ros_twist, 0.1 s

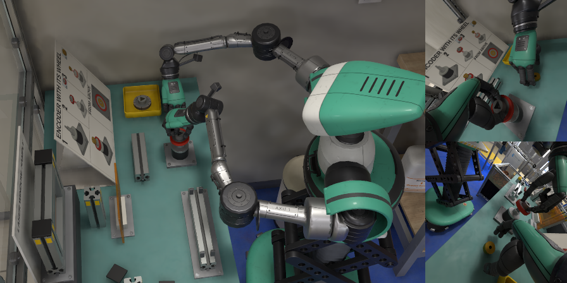R 524 -335 40, 1 0 -100, -27 96 0, 68, tips 15 5 125, 23 88 125, 6 88 125, -10 40 66, -22 39 60. L 511 -182 119, -1 -1 -100, -93 36 0, 24, tips 15 -26 124, 24 -64 126, 6 -65 126, -10 -42 60, -21 -40 55. Base. Camera 437 942 1502, -2 -62 -78, -100 -2 4

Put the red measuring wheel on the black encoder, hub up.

right_twist: {linear: {x: 0.000, y: 0.000, z: 0.000}, angular: {x: 0.00, y: 0.00, z: 0.00}}
right_gripper: {position: 0.068}
right_thumb: {thumb_x: 0.000, thumb_y: 0.000, thumb_z: 0.000}
right_index: {index_x: 0.000, index_y: 0.000, index_z: 0.000}
right_middle: {middle_x: 0.000, middle_y: 0.000, middle_z: 0.000}
right_ring: {ring_x: 0.000, ring_y: 0.000, ring_z: 0.000}
right_little: {little_x: 0.000, little_y: 0.000, little_z: 0.000}
left_twist: {linear: {x: 0.000, y: 0.000, z: -0.003}, angular: {x: 0.00, y: 0.00, z: 0.00}}
left_gripper: {position: 0.009}
left_thumb: {thumb_x: 0.000, thumb_y: 0.000, thumb_z: 0.000}
left_index: {index_x: 0.000, index_y: 0.000, index_z: 0.000}
left_middle: {middle_x: 0.000, middle_y: 0.000, middle_z: 0.000}
left_ring: {ring_x: 0.000, ring_y: 0.000, ring_z: 0.000}
left_little: {little_x: 0.000, little_y: 0.000, little_z: 0.000}
cmd_vel: {linear: {x: 0.000, y: 0.000}, angular: {z: 0.00}}
